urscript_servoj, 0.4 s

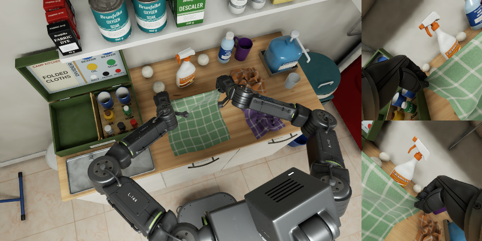R joints 56 38 -68 100 19 -63 62, 617 -129 1086, 27 2 -96, 96 7 27, 0, tips 13 27 104, 19 40 105, 6 39 105, -11 39 102, -23 40 92. L joints 79 39 -99 100 24 -56 83, 618 124 1085, 27 -2 -96, -96 7 -27, 0, tips 13 -28 104, 18 -39 105, 5 -39 106, -11 -38 102, -23 -40 91. Torso joints 901. Base. Camera 141 207 2077, 35 -12 -93, -29 -96 1
servoj([0.9792, 0.6660, -1.1948, 1.7500, 0.3393, -1.1065, 1.0792]) # right
rq_move(255) # right
set_thumb([0.013, 0.027, 0.104]) # right
set_index([0.019, 0.040, 0.105]) # right
set_middle([0.006, 0.039, 0.105]) # right
set_ring([-0.011, 0.039, 0.102]) # right
set_little([-0.023, 0.040, 0.092]) # right
servoj([1.3782, 0.6888, -1.7311, 1.7445, 0.4112, -0.9816, 1.4444]) # left
rq_move(255) # left
set_thumb([0.013, -0.028, 0.104]) # left
set_index([0.018, -0.039, 0.105]) # left
set_middle([0.005, -0.039, 0.106]) # left
set_ring([-0.011, -0.038, 0.102]) # left
set_little([-0.023, -0.040, 0.091]) # left
set_torso([0.901])
set_base([0.000, 0.000, 0.0000])

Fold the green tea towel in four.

servoj([1.0039, 0.6292, -1.1983, 1.6558, 0.3557, -1.0586, 1.0498]) # right
set_thumb([0.016, 0.054, 0.093]) # right
set_index([0.015, 0.025, 0.097]) # right
set_middle([0.004, 0.032, 0.102]) # right
set_ring([-0.011, 0.038, 0.102]) # right
set_little([-0.023, 0.041, 0.092]) # right
servoj([1.3809, 0.6492, -1.7250, 1.6494, 0.4354, -0.9324, 1.4121]) # left
set_thumb([0.016, -0.054, 0.093]) # left
set_index([0.015, -0.024, 0.097]) # left
set_middle([0.004, -0.030, 0.100]) # left
set_little([-0.023, -0.041, 0.092]) # left
set_base([0.000, 0.000, 0.0001])
